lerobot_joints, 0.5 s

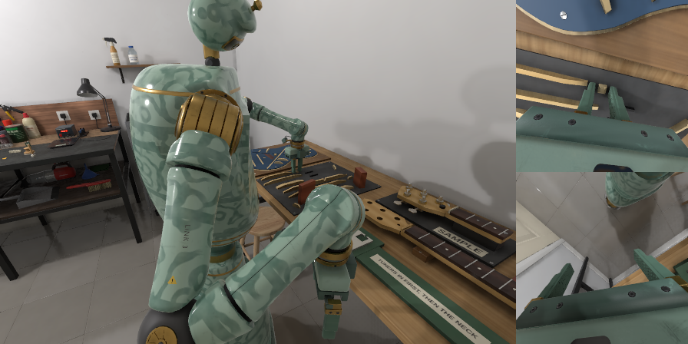R joints -16 39 18 142 155 165 138, 242 -361 86, -1 1 -100, 18 98 1, 110. L joints 42 71 -61 108 94 -89 -7, 378 388 17, 0 0 -100, 94 35 0, 25. Torso joints 382. Base. Camera 101 -662 511, 7 90 -42, 99 -10 -4
{"right_j1.pos": -16.1, "right_j2.pos": 39.0, "right_j3.pos": 18.1, "right_j4.pos": 141.9, "right_j5.pos": 154.7, "right_j6.pos": 165.0, "right_j7.pos": 138.3, "right_grip.pos": 100, "left_j1.pos": 42.5, "left_j2.pos": 70.7, "left_j3.pos": -61.4, "left_j4.pos": 108.1, "left_j5.pos": 93.9, "left_j6.pos": -88.8, "left_j7.pos": -7.3, "left_grip.pos": 23, "t1.pos": 381.6, "forward.pos": 0.0, "left.pos": 0.0, "turn_left.pos": 0.0}

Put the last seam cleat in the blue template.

{"right_j1.pos": -16.1, "right_j2.pos": 39.0, "right_j3.pos": 18.2, "right_j4.pos": 141.9, "right_j5.pos": 154.7, "right_j6.pos": 165.0, "right_j7.pos": 138.3, "right_grip.pos": 100, "left_j1.pos": 43.2, "left_j2.pos": 71.8, "left_j3.pos": -61.0, "left_j4.pos": 109.2, "left_j5.pos": 95.2, "left_j6.pos": -89.9, "left_j7.pos": -6.9, "left_grip.pos": 0, "t1.pos": 381.6, "forward.pos": -0.1, "left.pos": 0.1, "turn_left.pos": 0.0}
